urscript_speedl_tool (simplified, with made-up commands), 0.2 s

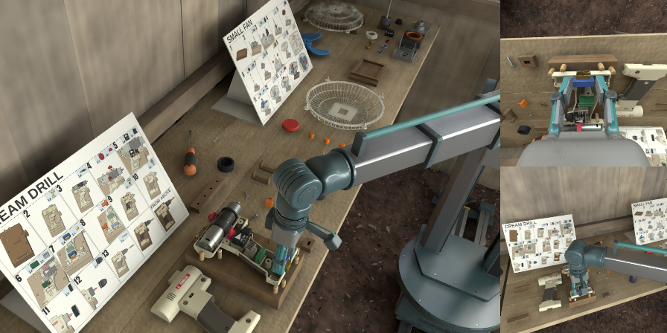R 114 830 622, -1 100 0, -45 0 -89, 41. Base. Camera 920, 3 67 74, 100 -5 0

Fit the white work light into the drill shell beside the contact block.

speedl(in_tool([-0.004, -0.003, -0.058, 0.00, 0.00, 0.04]), a=5)
rq_move(146)
set_base([0.000, 0.000, 0.00])
